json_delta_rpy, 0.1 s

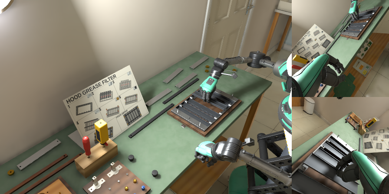R 493 -121 60, -1 -3 -100, 48 88 -3, 0, tips 14 40 124, 24 53 125, 7 53 126, -10 43 56, -22 42 51. L 471 405 155, 0 0 -100, -63 78 0, 8, tips 15 -35 124, 24 -58 125, 6 -59 125, -10 -40 66, -22 -39 59. Base. Camera 553 1086 991, 20 -76 -62, -97 -26 1

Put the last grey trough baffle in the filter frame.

{"right": {"position": {"x": 0.2, "y": 0.0, "z": -1.9}, "rotation": {"roll": 0.0, "pitch": 0.0, "yaw": 0.2}}}
